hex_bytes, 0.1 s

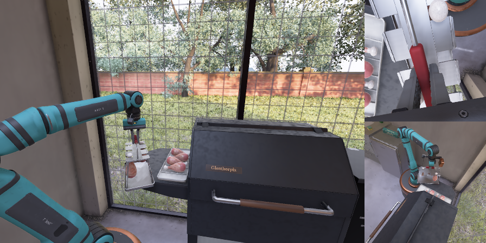R -246 332 816, 0 100 0, -95 0 -32, 14. Base. Camera 1380, 0 26 97, 100 -1 0

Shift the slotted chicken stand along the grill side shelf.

800800800800800800FFF800800800
